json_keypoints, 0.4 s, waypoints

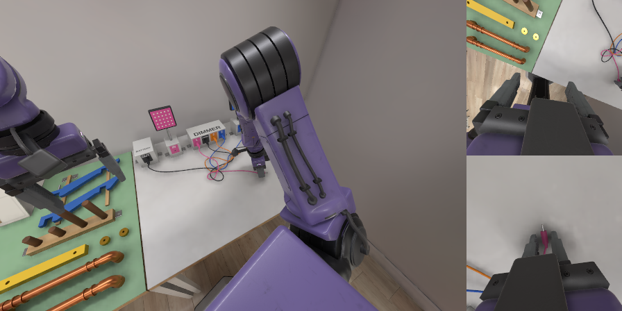R 348 -437 835, -17 -19 -97, -75 66 0, 28. L 422 40 1118, 0 0 -100, 0 -100 0, 94. Base. Head -42 46. Camera 110 -55 1380, 52 -47 -71, -67 -74 0
{"right": {"points": [368.6, -414.0, 951.3, 366.1, -452.8, 835.3, 329.9, -421.2, 835.4]}, "left": {"points": [421.9, 40.5, 1237.6, 422.0, -16.5, 1117.6, 421.9, 97.5, 1117.6]}, "base": [0.0, 0.0, 0.000], "head": [-0.738, 0.796]}

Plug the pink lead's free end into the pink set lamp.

{"right": {"points": [368.8, -413.8, 951.4, 355.9, -443.4, 835.4, 340.7, -430.2, 835.5]}, "left": {"points": [421.9, 40.5, 1237.6, 421.9, -16.5, 1117.6, 421.9, 97.5, 1117.6]}, "base": [0.2, 0.0, 0.000]}
